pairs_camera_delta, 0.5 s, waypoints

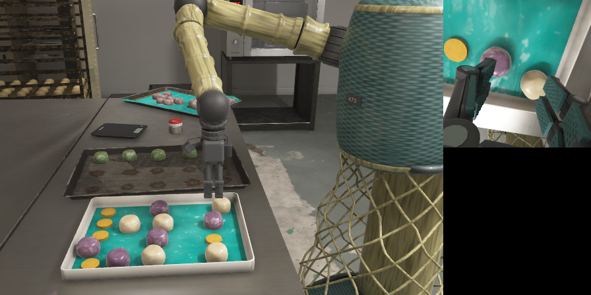R -22 109 1115, 0 93 37, -1 -37 93, 64. Base. Camera 614, 1 -93 -37

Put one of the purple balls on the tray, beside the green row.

position x=+0 y=+30 z=-32 rotation rx=-0.5 ry=-0.1 rz=+0.1 | base forward=+0 left=+0 turn_left=+0.0
